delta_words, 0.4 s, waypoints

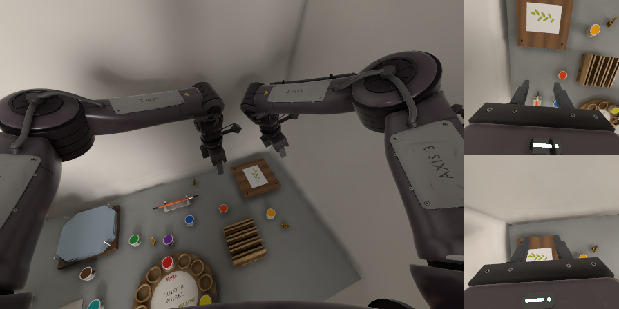R 189 503 490, 41 90 15, 35 0 -94, 50. L -51 515 418, 8 100 3, 35 0 -94, 50. Base. Camera 710, 0 74 68, 100 0 0

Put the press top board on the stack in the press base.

R right 4 down 2 away 1 tipaway 0 L right 4 down 1 away 1 tipaway 0 B500499499
